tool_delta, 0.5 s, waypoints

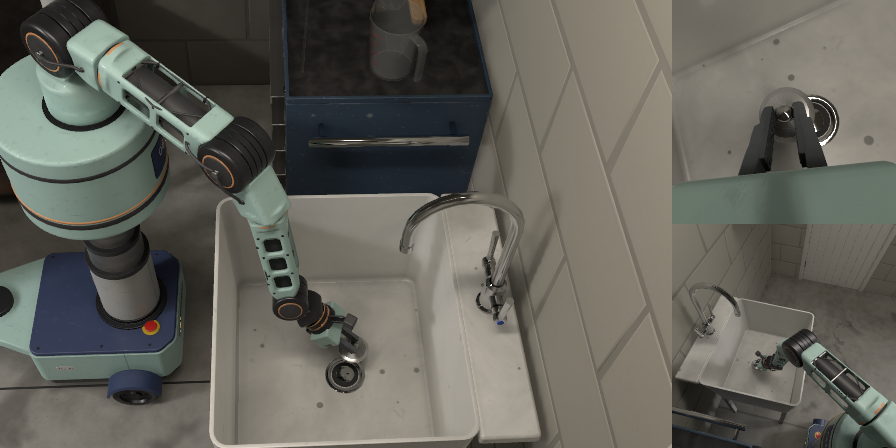R 119 1663 853, 65 76 -10, -15 0 -99, 19. Camera 1738, 4 81 58, 100 -4 0

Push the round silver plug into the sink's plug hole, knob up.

R456536533500500500481
